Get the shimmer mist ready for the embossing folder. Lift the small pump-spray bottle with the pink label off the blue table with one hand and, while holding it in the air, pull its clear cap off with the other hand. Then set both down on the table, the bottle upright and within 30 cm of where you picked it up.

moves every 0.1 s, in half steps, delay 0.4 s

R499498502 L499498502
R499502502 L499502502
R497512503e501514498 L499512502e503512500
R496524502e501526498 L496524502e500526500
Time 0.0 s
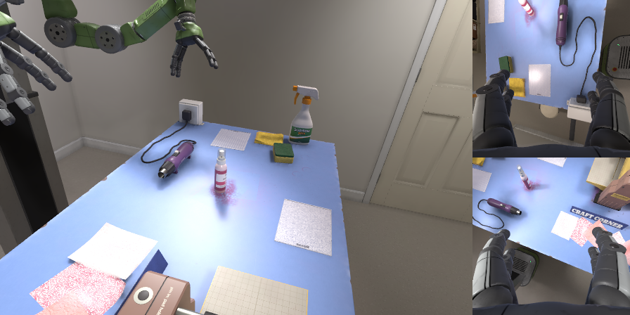C529 R419541362548587511513506401126t518426647i518574647m482574647r482426647e347531402 L466555498520589459407531521126t518574647i518426647m482426647r482574647e387539526

R497536500e501536498 L496536502e500538500
R499544502e500544500 L499544502e500544500
R499550502e500550500 L499552502e500550500
R499550502e500552500 L499550502e500550500
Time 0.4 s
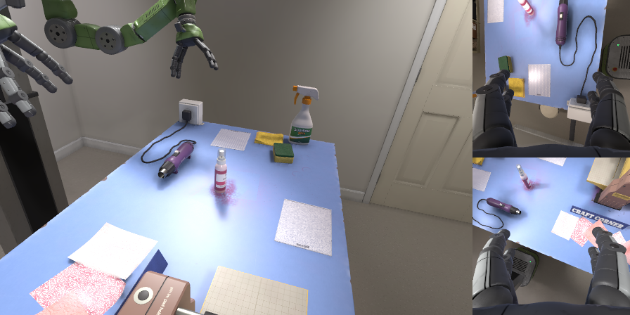C529 R419542362548587511513506401126t518426647i518574647m482574647r482426647e347532402 L466556498520589459407531521126t518574647i518426647m482426647r482574647e387540526

R497548500e501550498 L497548500e503548500
R496544502e501546498 L497544500e503546500
R497542503e501544498 L497542500e503546500
R499544502e503546500 L499544502e503546500
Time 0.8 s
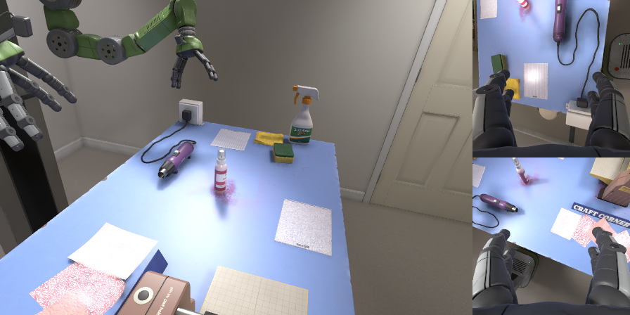C529 R419553362548587511513506401126t518426647i518574647m482574647r482426647e347541402 L466567498520589459407531521126t518574647i518426647m482426647r482574647e387549526

R499544502e501546498 L499546502e503546500
R499542502e501546498 L497544503e502544501
R499542502e501546498 L499542502e500544500
R496544502e501546498 L497544500e501544498
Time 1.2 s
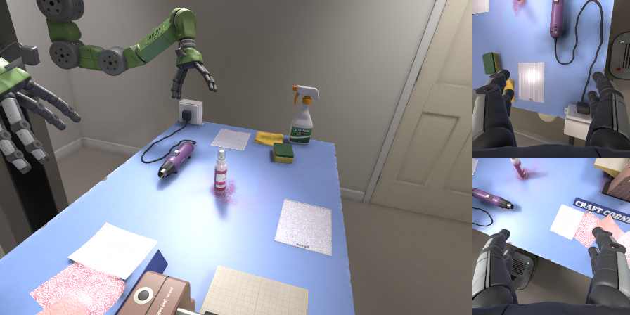C529 R419563362548587511513506401126t518426647i518574647m482574647r482426647e346551402 L466577498520589459407531521126t518574647i518426647m482426647r482574647e387559526

R496542502e501544498 L497542500e503544500
R499542502e501544498 L497542503e503544500
R499540502e501542498 L499540502e503544500
R499536502e501538498 L499536502e503540500
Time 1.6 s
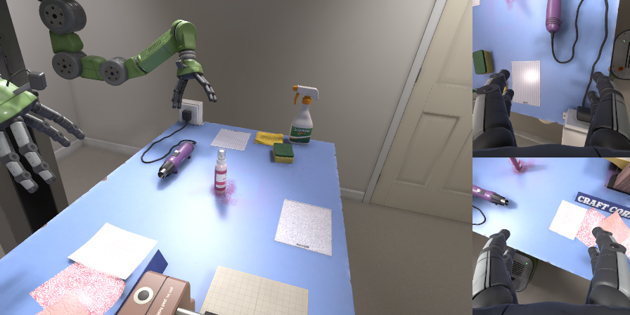C529 R419573362548587511513506401126t518426647i518574647m482574647r482426647e347561402 L466586498520589459407531521126t518574647i518426647m482426647r482574647e387568526

R499524502e503530497 L497524500e506532500
R499512502e503516497 L499512502e506518500
Le503506500
R496498502
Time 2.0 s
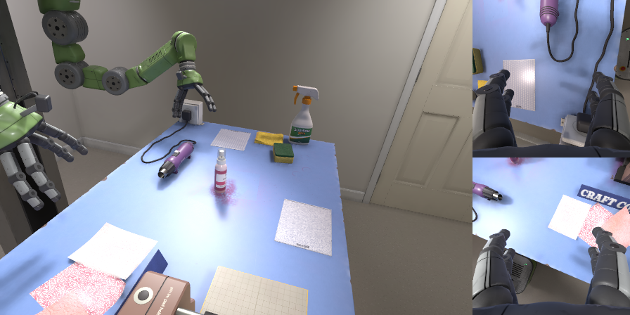C529 R419582362548587511513506401126t518426647i518574647m482574647r482426647e347570402 L466595498520589459407531521126t518574647i518426647m482426647r482574647e387578526

L496500502
hold
Rt500501500i500499500m500499500r500501500 Lt500499500i500501500m500501500r500499500
R507502504501498496500t500507500i500494500m500494500r500506500 L502492494t500493500i500507500m500507500r500493500
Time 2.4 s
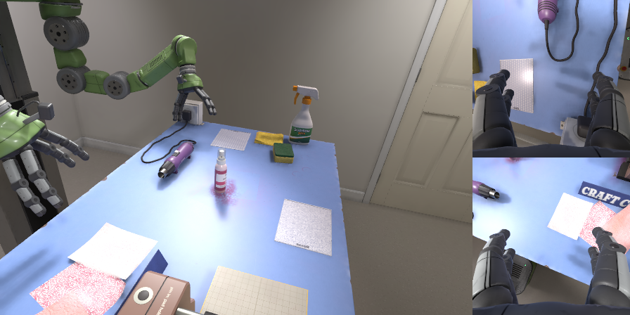C529 R419584362548587511513506401126t518426647i518574647m482574647r482426647e347574402 L466598498520589459407531521126t518574647i518426647m482426647r482574647e387582526

R519506511504494493500t500512500i500488500m500488500r500512500 L507482482499498502500t500488500i500512500m500512500r500488500
R534512518506488487500t500511500i500489500m500489500r500511500 L513468469497496503500t500489500i500511500m500511500r500489500
R546516523510484482500t500509499i500490499m500490499r500510499 L518458457498496506500t500491500i500511500m500511500r500489500
R553518527511484478500t500506500i500489500m500489500r500511500 L520452454498496506500t500494500i500511500m500511500r500489500
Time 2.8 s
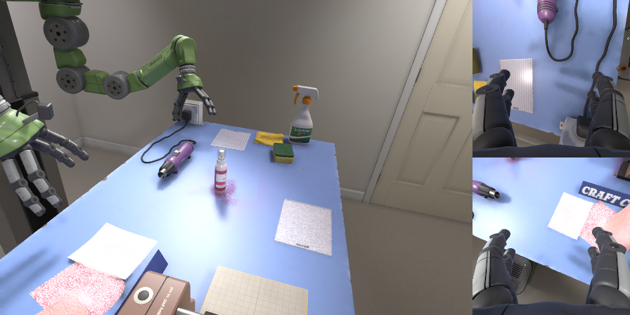C529 R419584362548587512513506401126t518427647i518573647m482573647r482427647e347574402 L466598498520589459407531521126t518573647i518427647m482427647r482573647e387582526

R558514528512484476500t500505500i500489500m500489500r500511500 L520452454498496506500t500495500i500511500m500511500r500489500
R558512531512482476500t500505500i500488500m500488500r500512500 L521454457496494505500t500495500i500511500m500511500r500489500
R558510531511482475500t500507500i500489500m500489500r500511500 L518456460496494505500t500493500i500511500m500511500r500489500
R559510532511484475500t500508500i500496500m500496500r500504500 L517458462496496505500t500492500i500511500m500511500r500489500
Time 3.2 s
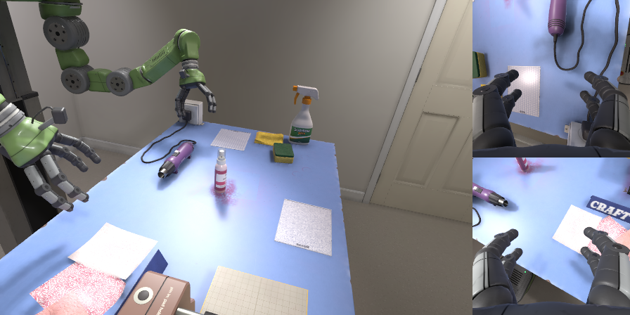C529 R427587366555581521523509403101t518441647i518558647m482558647r482442647e348577401 L469591491518589458406528519101t518559647i518441647m482441647r482559647e392577524

R561510533511486475500t500508500i500495500m500495500r500505500 L515460463496496505500t500492500i500511500m500511500r500488500
R561510533512486473500t500509500e520524498 L516462466496494505500t500492500i500510500m500510500r500490500
R562512535510486472500t500503500i500489499m500489499r500511499e520524498 L514466468496494505500t500491500i500505500m500505500r500495500e523464485
R561512536510488472500t500497500i500499500m500499500r500501500e511516499 L513466469496494505500t500491500i500504500m500504500r500496500e521466484
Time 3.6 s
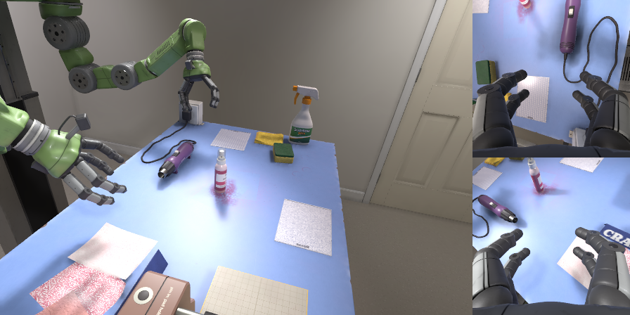C529 R441590373564569535537512408080t518448647i518545647m482545647r482455647e352582399 L474582482516589457404524514080t518552647i518455647m482455647r482545647e400570519

R563510540510488472500t500501500i500501500m500501500r500499500 L512466471496494505500t500497499
R563516540510488472500t500504500 L511470475496494505500t500487498i500522495m500522495r500478495
R563520540510490472500 L511474478495496506500t500497500i500501500m500501500r500499500
R562524542510492472500t500502500 L508476478495496506500t500497500
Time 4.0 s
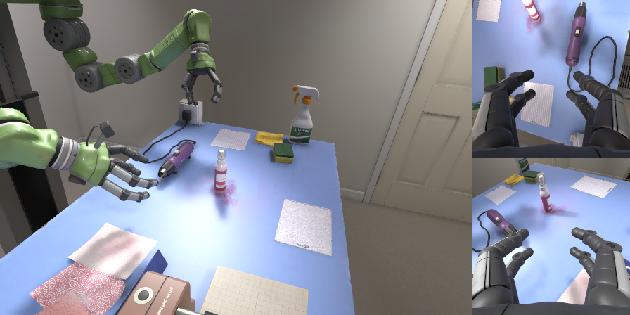C529 R454592380571553547548512413066t518456647i518538646m482538646r482462646e356587399 L478574474514589456403520510060t518541647i518465647m482465647r482535647e405562515

R560526543509492471500 L507478480495494506500
R553526540508494472500 L506480484496494505500
R544526535507496477500 L505482488495496503500r500502500
R532524530506498484500 L502486491496498502500
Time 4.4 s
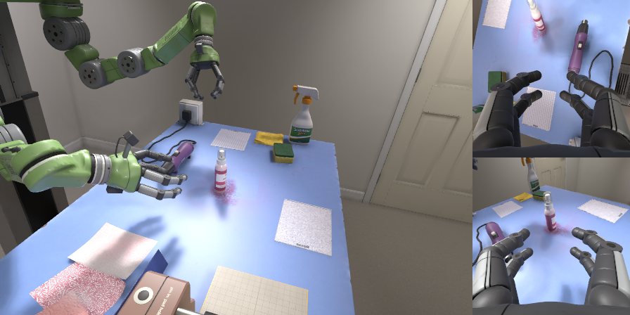C529 R468595388575535556557508418066t518459647i518541647m482541647r482459647e361589399 L480568468511588454401516506042t518532646i518474646m482474646r482525646e410556512

R523518522503498487500 L501492496497498503500
R514510514502498491500 L500494497
Re506506500
hold
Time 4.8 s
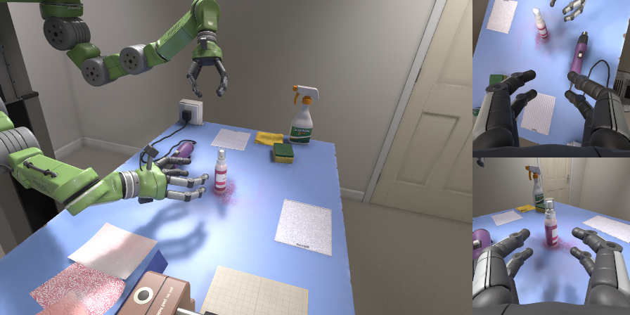C529 R478599395577520561562502421066t518459647i518541647m482541647r482459647e366591401 L482565465510587452401513503049t518533646i518467647m482467647r482532647e413553511

hold
hold
hold
R496498502
